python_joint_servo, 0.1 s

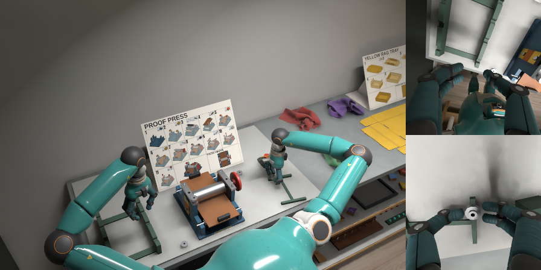R joints -15 110 39 109 -75 80 -135, 417 -431 20, 1 1 -100, 95 -31 1, 29, tips 0 -24 129, 12 22 130, -12 22 130. L joints 139 77 -75 112 -57 103 -12, 411 182 213, -1 0 -100, 14 -99 0, 36, tips 0 27 146, 12 -26 147, -12 -26 147. Torso joints 375. Base. Camera -372 443 1177, 65 -42 -63, -54 -84 0
right.servo_j([-0.254, 1.924, 0.677, 1.899, -1.304, 1.390, -2.352])
right.gripper.move(0.029)
right.move_thumb(0.000, -0.024, 0.129)
right.move_index(0.012, 0.022, 0.130)
right.move_middle(-0.012, 0.022, 0.130)
left.servo_j([2.431, 1.344, -1.302, 1.949, -1.001, 1.800, -0.206])
left.gripper.move(0.036)
left.move_thumb(0.000, 0.027, 0.146)
left.move_index(0.012, -0.026, 0.147)
left.move_middle(-0.012, -0.026, 0.147)
torso.move(0.375)
base.move(0.000, 0.000, 0.000)

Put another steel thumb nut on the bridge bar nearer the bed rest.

right.servo_j([-0.255, 1.924, 0.675, 1.899, -1.305, 1.386, -2.352])
right.gripper.move(0.030)
left.move_thumb(0.000, 0.026, 0.146)
base.move(0.000, 0.000, 0.001)
